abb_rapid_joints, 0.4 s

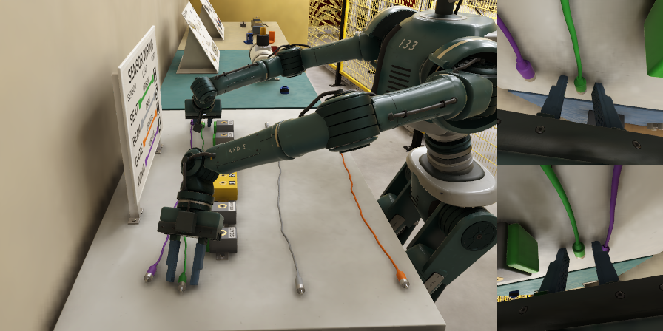R joints 70 28 -79 59 36 -99 -65, 598 -361 16, 8 -66 -74, 100 9 3, 32. L joints 91 32 -122 66 65 -80 -60, 595 393 16, 15 64 -75, -97 23 0, 34. Torso joints 396. Base. Camera 503 1040 568, -4 -89 -45, -100 4 0
T_ROB_R: MoveAbsJ [70.1,28.0,-79.5,59.1,36.1,-99.2,-64.5], vmax, fine, tool0;
T_ROB_R: g_MoveTo 32.1;
T_ROB_L: MoveAbsJ [91.1,31.8,-121.6,65.9,64.6,-79.8,-59.5], vmax, fine, tool0;
T_ROB_L: g_MoveTo 34.2;
Set_torso [395.6];
Set_base [0.0,0.0,0.0];

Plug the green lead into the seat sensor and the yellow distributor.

T_ROB_R: MoveAbsJ [69.9,27.8,-79.4,58.4,36.4,-98.6,-64.7], vmax, fine, tool0;
T_ROB_R: g_MoveTo 0.1;
T_ROB_L: MoveAbsJ [90.6,31.5,-121.6,65.4,64.6,-79.4,-59.5], vmax, fine, tool0;
T_ROB_L: g_MoveTo 0.0;
Set_base [-0.1,0.0,0.0];
